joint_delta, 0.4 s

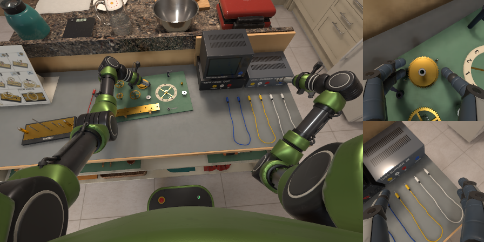R joints 45 15 110 45 -97 85, 534 -539 203, 45 -31 -84, -57 -82 0, 126, tips 0 -75 146, 12 74 147, -12 74 147. L joints 5 39 44 45 -86 37, 753 171 35, 49 -20 -85, -51 -86 -8, 68, tips 0 43 145, 12 -42 146, -12 -42 146. Torso joints 637. Base. Camera 97 -5 822, 44 -3 -90, -7 -100 0

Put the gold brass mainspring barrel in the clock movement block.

L500504483500510490493t500491500i500500500m500509500 B500500500
